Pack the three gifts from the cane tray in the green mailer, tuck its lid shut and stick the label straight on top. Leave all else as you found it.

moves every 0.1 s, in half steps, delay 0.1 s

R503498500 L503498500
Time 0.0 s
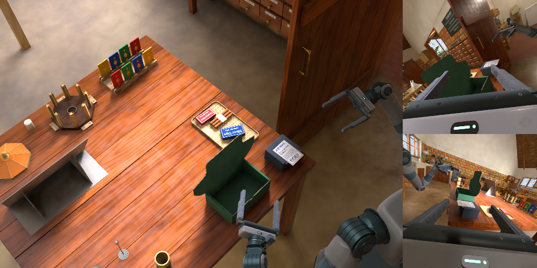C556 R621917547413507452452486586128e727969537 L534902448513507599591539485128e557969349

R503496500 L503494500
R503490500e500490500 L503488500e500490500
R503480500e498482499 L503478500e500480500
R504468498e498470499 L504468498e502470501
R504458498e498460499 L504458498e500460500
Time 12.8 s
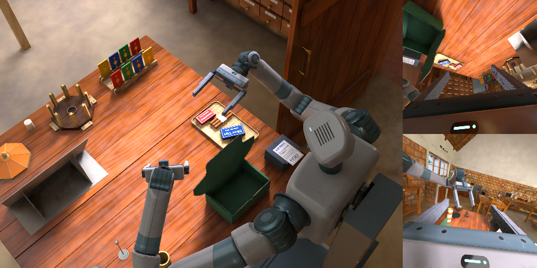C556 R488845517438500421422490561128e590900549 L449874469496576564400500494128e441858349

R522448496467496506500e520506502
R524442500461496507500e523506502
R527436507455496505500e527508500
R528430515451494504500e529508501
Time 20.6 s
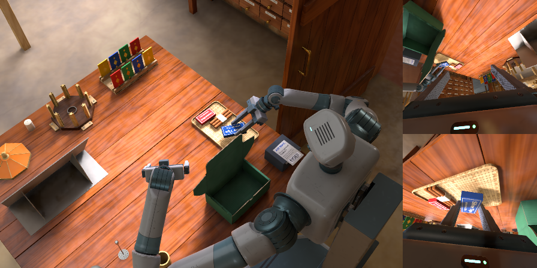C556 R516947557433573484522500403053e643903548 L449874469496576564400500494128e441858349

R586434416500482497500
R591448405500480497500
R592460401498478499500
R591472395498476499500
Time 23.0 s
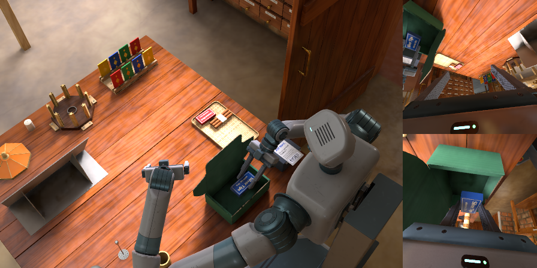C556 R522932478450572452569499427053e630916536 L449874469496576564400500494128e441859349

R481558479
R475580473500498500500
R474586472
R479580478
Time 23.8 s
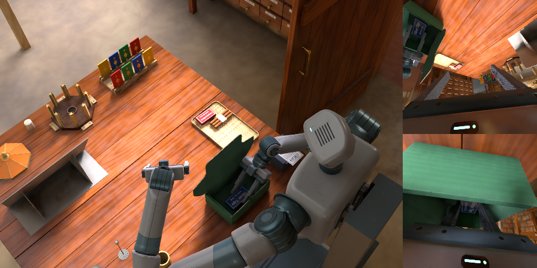C556 R515954472451572451570499428056e629922527 L449874469496576564400500494128e441859349

hold
hold
hold
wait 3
R503498502
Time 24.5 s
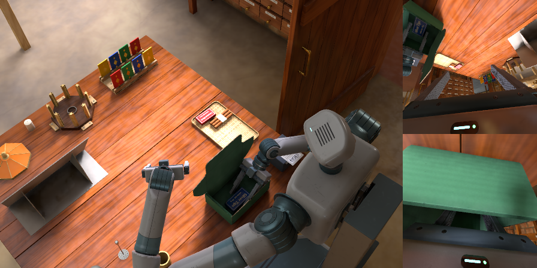C556 R515956472450572452570500428069e630923526 L449874469496576564400500494128e441859349

hold
hold
hold
R508458506e498496506
R515420513e494488523
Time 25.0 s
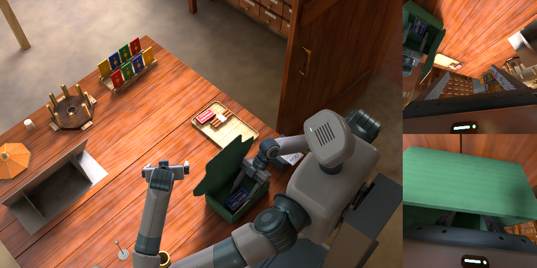C556 R515956472450572452570500428069e630923526 L449874469496576564400500494128e441859349

R522390518
R526386523
R535394537
R547410555498500499500
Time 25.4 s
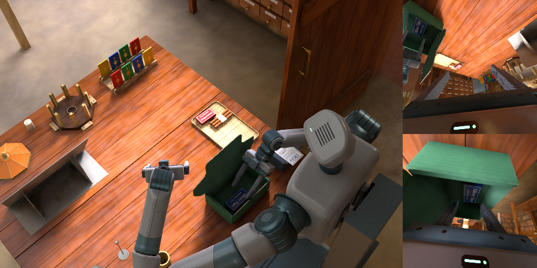C556 R518941475450572452569500428069e629920531 L449874469496576564400500494128e441859349

R562436578501502498500
R574460593e588430562
R581478604501502498500e609422554
R582486606
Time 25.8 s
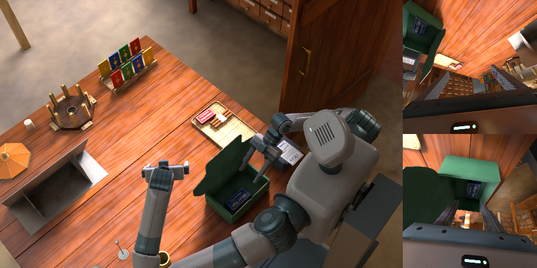C556 R527929487450573453569500427069e636910542 L449874469496576565400500494128e441859349

R578488608501502498500
R573490612501502498500
R558492619501502498500
R537496624501502498500
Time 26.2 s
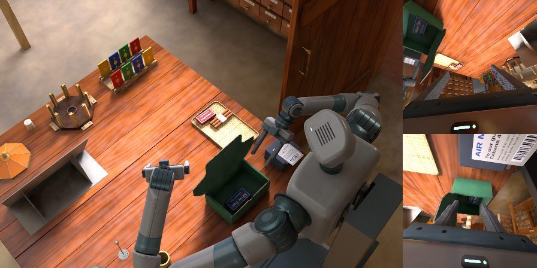C556 R540927506450574454568500427069e656894550 L449874469496576565400500494128e441859349

R504502623501502498500
R470508619
R439514608501502498500e430526517
R418518599
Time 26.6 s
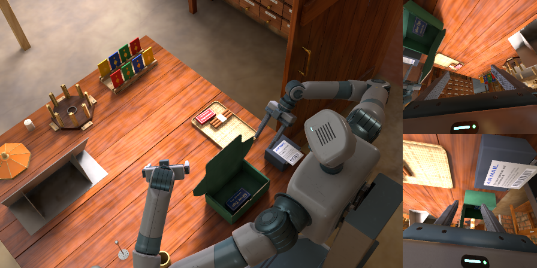C556 R543927527451574455567499426069e661885555 L449874469496576564400500494128e441859349

R407520591503504500500
R401520585504504498500
R399520581505504496500
R396520578
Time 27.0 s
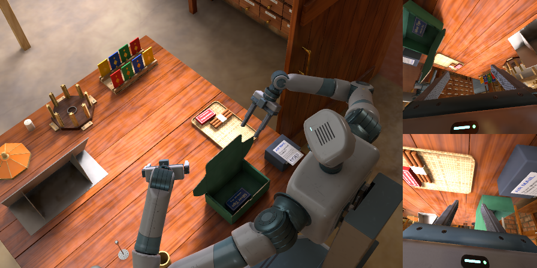C556 R528930544451574455566499425069e644891558 L449874469496576564400500494128e441858350

R394520577505504496500
R393522576
R392522573507504497500
R391522575
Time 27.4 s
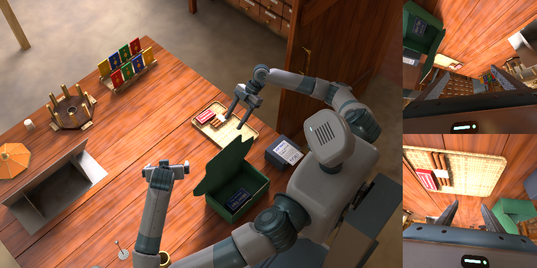C556 R510934557452576457565498424069e623893560 L449874469496576564400500494128e441858349

R391522575507504497500
R394522575
R397522574505504496500
R402520570
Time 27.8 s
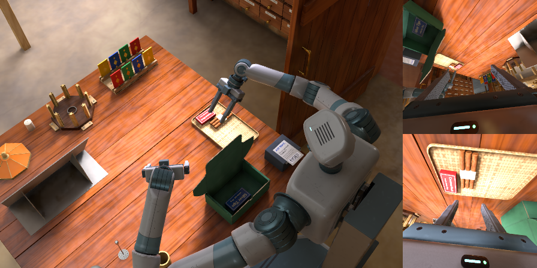C556 R491938570452577458565499424069e599890560 L449874469496576564400500494128e441858349

R428512550
R462506527
hold
R502500501
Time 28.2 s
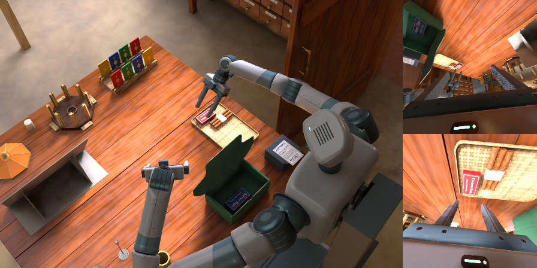C556 R477941580453578459564499423069e579883558 L449874469496576564400500494128e441858349

hold
hold
hold
hold
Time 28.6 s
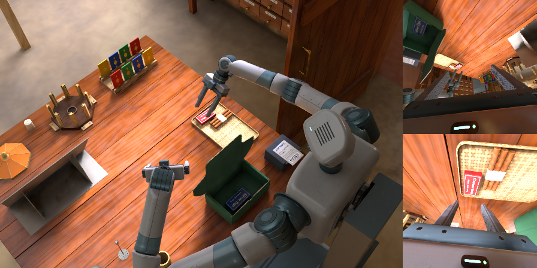C556 R477941580452579460564500423069e579883558 L449874469496576564400500494128e441858349

R502498497
R502498497
hold
R501498498
hold
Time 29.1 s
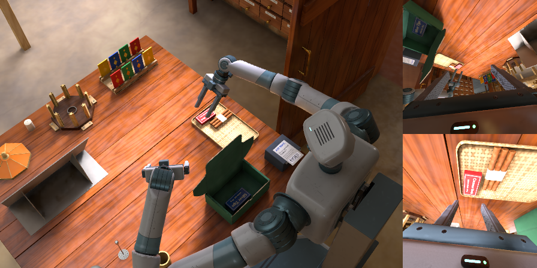C556 R477941580452579460564500423069e580883558 L449874469496576564400500494128e441858349

hold
R496524495
R491548491
R491562491
R493554495
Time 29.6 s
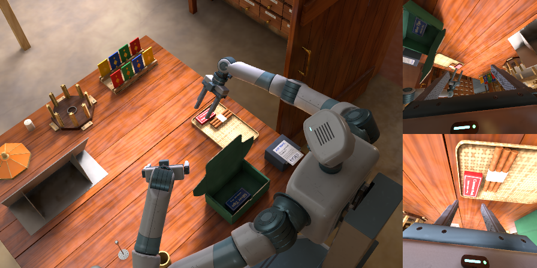C556 R476945579453579460564499423069e578884557 L449874469496576564400500494128e441858349

R500544497
R501536498
R504524498
hold
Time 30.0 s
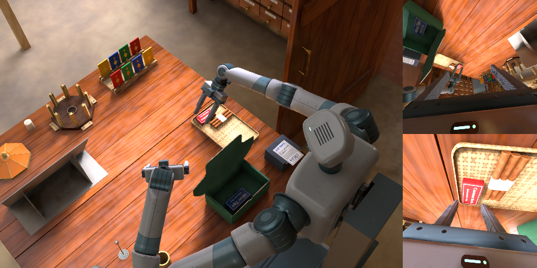C556 R475954579452578460564499423069e573885554 L449874469496576564400500494128e441858349

hold
R503498500501500498475
hold
hold
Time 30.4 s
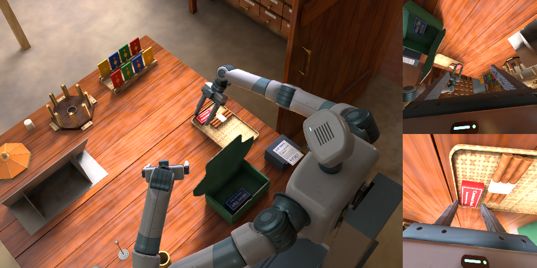C556 R475955578453579460564499423061e573885554 L449874469496576564400500494128e441858349

hold
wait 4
R506496499
hold
hold
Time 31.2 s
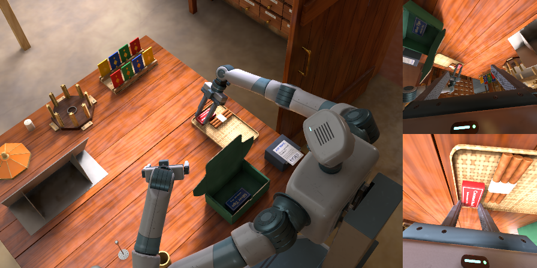C556 R475955579453579461564499423049e573885554 L449874469496576564400500494128e441858349

hold
hold
R507468497
R515440493
R541432477500500503500
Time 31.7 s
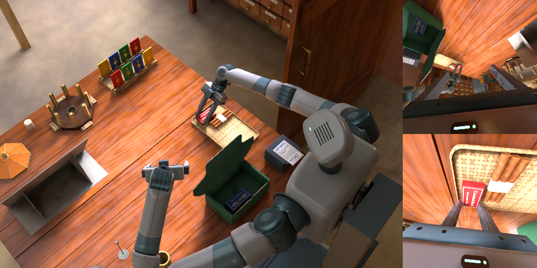C556 R475953579453579461564499423049e574885554 L449874469496576564400500494128e441858349

R570442459498500503500e612532525
R599458442495498504500
R614464436
R620470430495496504500
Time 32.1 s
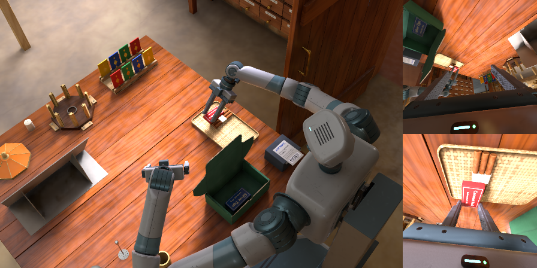C556 R487944572452579461563500423049e592890558 L449874469496576565400500494128e441858349

R621470429495496504500
R621472426495496504500
R620472423
R616476418496496502500
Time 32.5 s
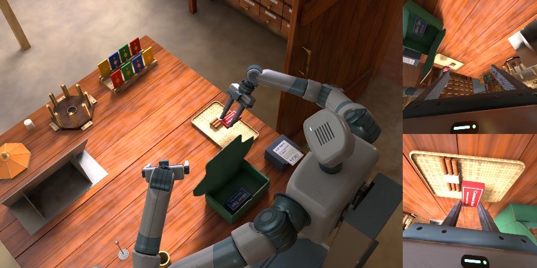C556 R507939560451577460564501423049e617895559 L449874469496576565400500494128e441858349

R614476414496496502500
R610480409
R606480405496496502500
R602484400
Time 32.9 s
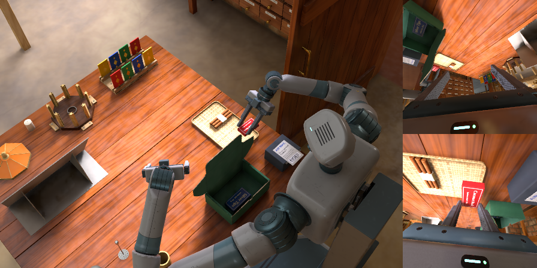C556 R526935546451576458565501424049e640894557 L449874469496576564400500494128e441858349

R597486397497496500500
R591488391
R585488386
R563488378498496499500
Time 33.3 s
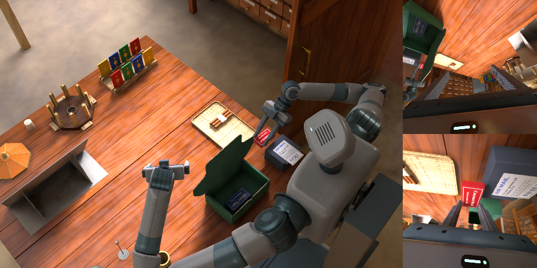C556 R543933528451576457566500425049e659889554 L449874469496576564400500494128e441859349

R538488370
R497490368500496497500
R462492373501496498500
R431492386
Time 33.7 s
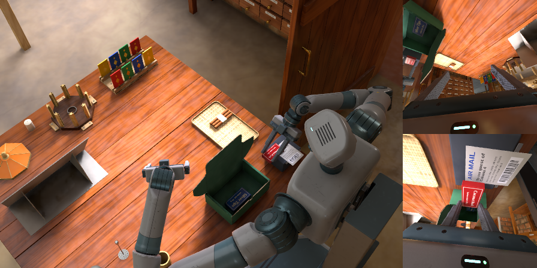C556 R548932507452576456567500426049e665889550 L449874469496576564400500494128e441859349

R413494395502498497500
R404494401502498497500e341600459
R400494403e334590452
R399494404504498498500e335574445
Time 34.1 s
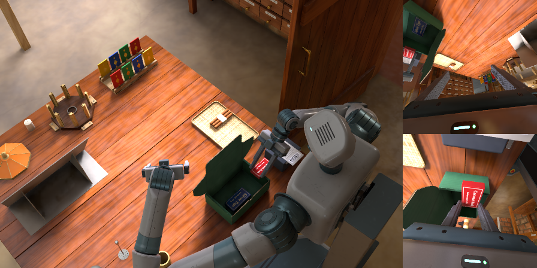C556 R533931489454578456568499427049e643907544 L449874469496576564400500494128e441859350

R400494405e339558443
R424494427503498500500e377538455
R458496458e431520473
Re475506490
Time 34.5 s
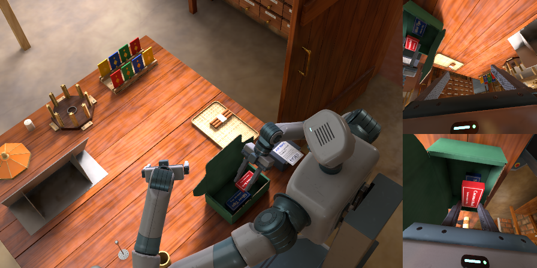C556 R517931474456579457569500428049e616918535 L449874469496576564400500494128e441858350

hold
R504498501
hold
hold
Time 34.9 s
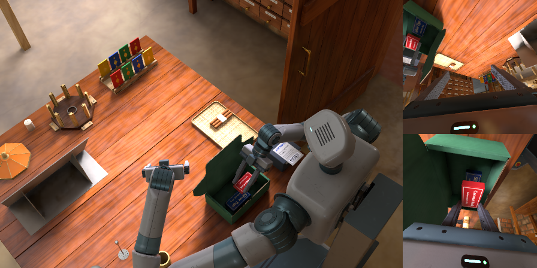C556 R516931473455579457569500428049e613919533 L449874469496576564400500494128e441859350

hold
R502500501
hold
hold
hold
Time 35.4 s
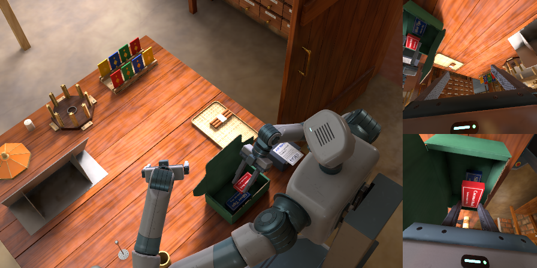C556 R516931473456579457569500428049e614919533 L449874469496576564400500494128e441859349

R491522489
R479544478
R472562470
R472564473500500500500
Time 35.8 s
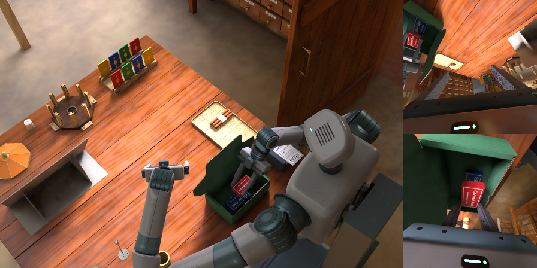C556 R514936471456579457569500428049e613920531 L449874469496576564400500494128e441859349

R481562479
R489558488
R497548493
R501538498500500500515
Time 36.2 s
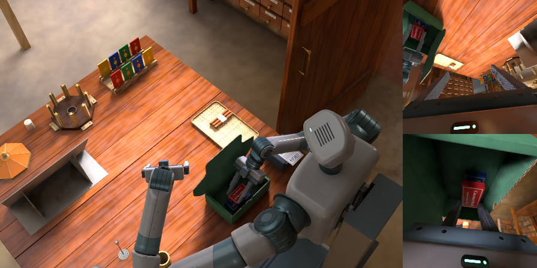C556 R510947468456579457570499428049e613923526 L449874469496576564400500494128e441859350

R502522501
R502510501
hold
hold
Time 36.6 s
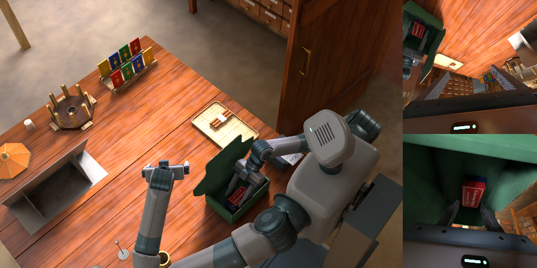C556 R510951467456579457570499428064e615924525 L449874469496576564400500494128e441859350

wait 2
R510456507
R517416514
R528388527e478474541
R537390538
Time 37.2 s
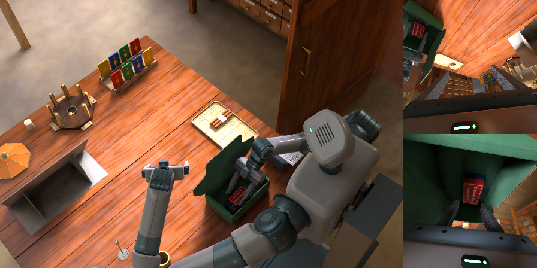C556 R511945468456579457570500428064e614923527 L449874469496576564400500494128e441859349

R557418562499500502500
R572450585
R584480603496500502500
R588496611496500502500e642436558
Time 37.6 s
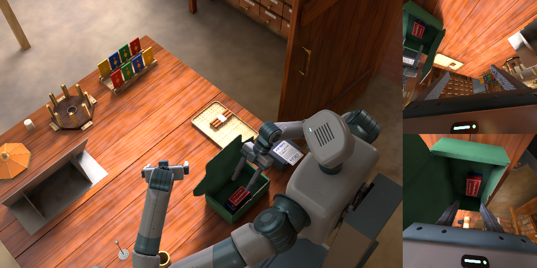C556 R519930478455578457569500428064e618917537 L449874469496576565400500494128e441859349

R590506612495500504500
R588508611
R584510613498500503500
R576510617498502503500
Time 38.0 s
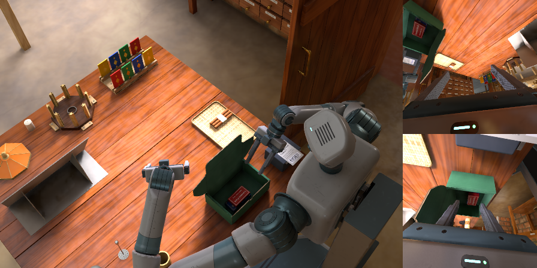C556 R534930497454577455569499428064e643904546 L449874469496576565400500494128e441858349

R559512625498502503500
R536514630498502503500e557440520
R498516628
R461518622
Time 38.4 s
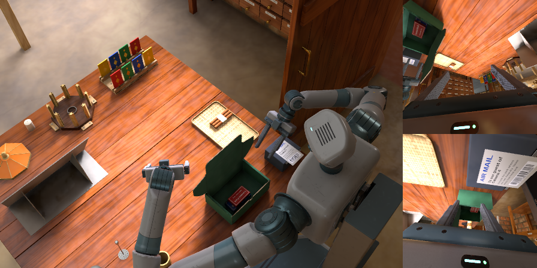C556 R544932518452575454569499427064e661890552 L449874469496576565400500494128e441859349

R433518617
R419518612
R416518609500502503500
R414518608
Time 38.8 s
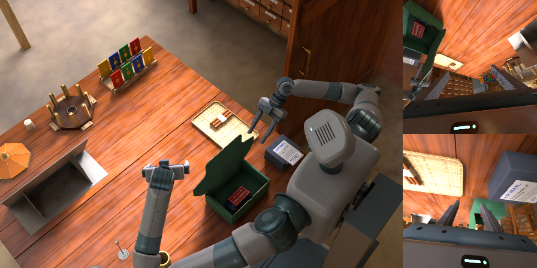C556 R535936539452574453569499428064e651891555 L449874469496576564400500494128e441859350

R414520608499502502500
R414518608499502502500
R414518608
R414520608502502501500
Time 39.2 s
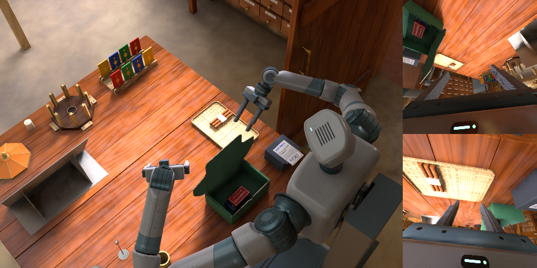C556 R520939558451573452569499427064e632894558 L449874469496576564400500494128e441859349

R413520610502502501500
R418518603502502501500
R442512572502502501500
hold
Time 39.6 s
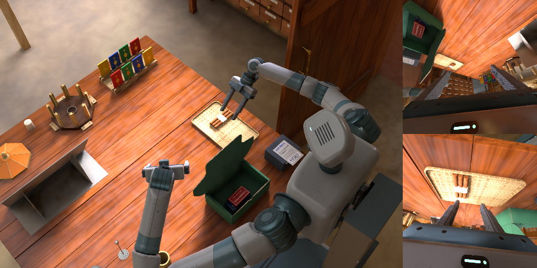C556 R505942577450571451569499427064e609892561 L449874469496576564400500494128e441858349

hold
R502500501
hold
hold
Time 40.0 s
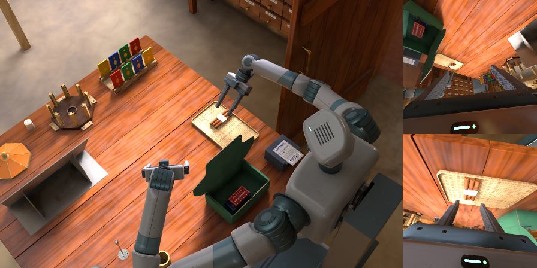C556 R501943581449572452568499427064e603890561 L449874469496576564400500494128e441858349

hold
R501498498
R502502497
R499522494
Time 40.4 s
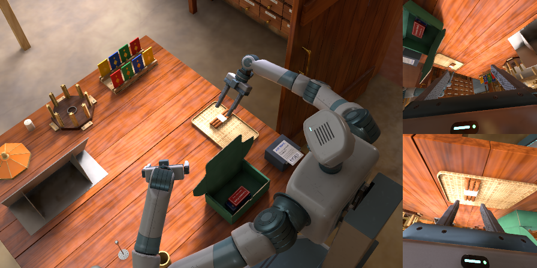C556 R501944581449572452568499427064e603890561 L449874469496576564400500494128e441858349

R495546489500498500500
R494556488
R496550492
R498542496
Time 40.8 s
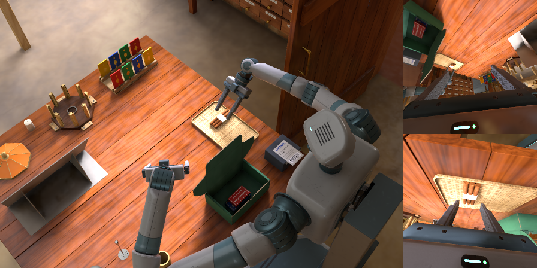C556 R500950580450572452569499427064e601892559 L449874469496576564400500494128e441858349

R501534498
R503522500
R503510500
hold
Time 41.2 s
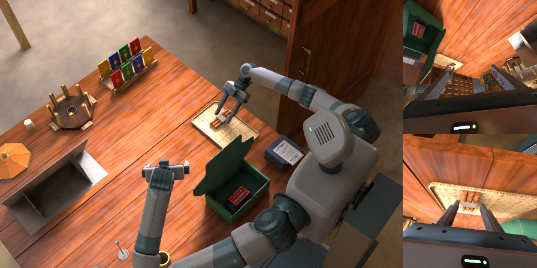C556 R500956580450572452569499427064e598894558 L449874469496576564400500494128e441858349

R501498498502500501478
R501498498
R501498498500500500500
hold
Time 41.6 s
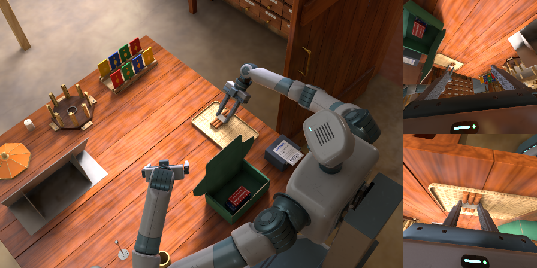C556 R500957580449572452569500427047e598894558 L449874469496576564400500494128e441858349

hold
hold
R505468496
R511440488
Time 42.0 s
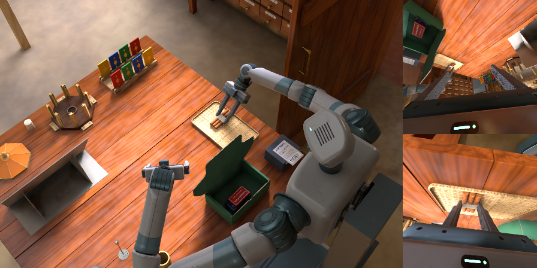C556 R500957580450572452569499427047e598894558 L449874469496576564400500494128e441858349

R533424464
R556430434500500500500
R575442411500498500500e620512499
R583448399500498500500e623506496
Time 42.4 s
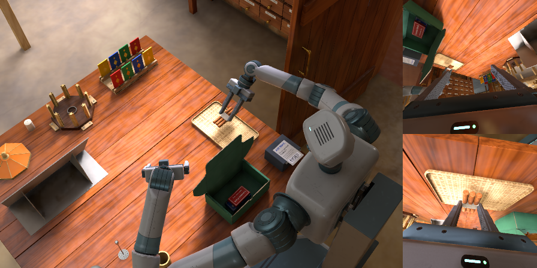C556 R505946573450573454568500427047e609894559 L449874469496576564400500494128e441858349

R586456394498498499500
R588460393498498499500
R588466393498498499500
R589472391
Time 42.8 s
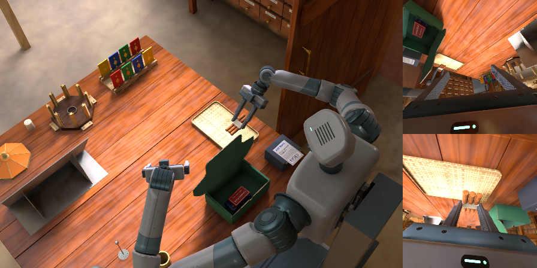C556 R520938556450574454568501427047e631895558 L449874469496576564400500494128e441858349

R591478391
R593480392
R593484392
R590486392
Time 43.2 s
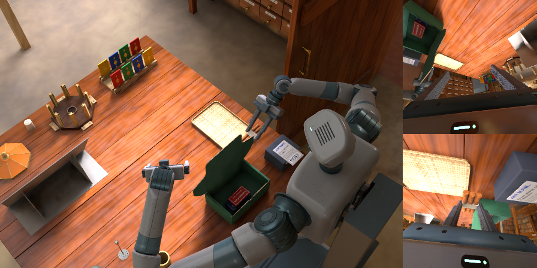C556 R535934538451574454568500427047e650892555 L449874469496576564400500494128e441858349

R580490385
R563490378
R531490373
R497492368497498500500
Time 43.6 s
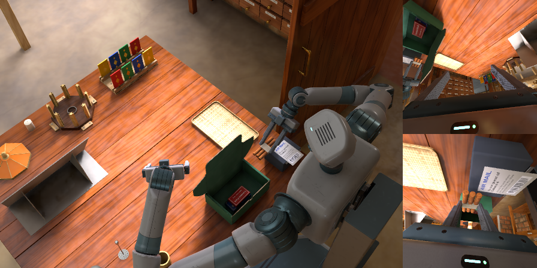C556 R548933518451574454569500427047e665887551 L449874469496576564400500494128e441859349

R458494375
R430498385e402604463
R413498395499498502500e378610458
R404500401e367602453
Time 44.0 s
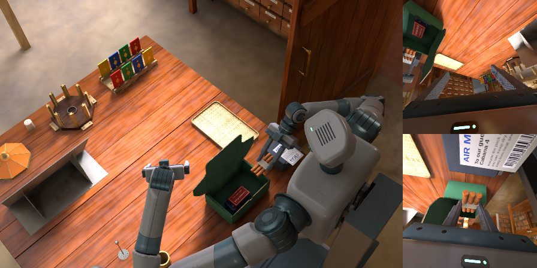C556 R541932497451573453569499428047e658898546 L449874469496576564400500494128e441859350

R400498403498500503500e362590449
R405498409e368574448
R433498436499500502500e407550462
hold
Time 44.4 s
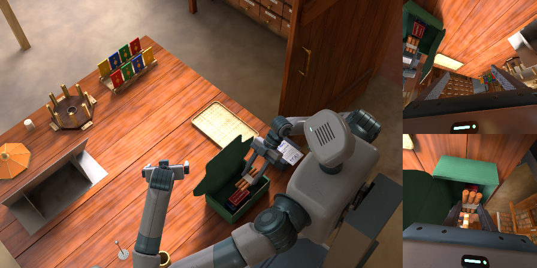C556 R524933481450572452569499428047e636914537 L449874469496576564400500494128e441859350

R491498491
hold
hold
hold
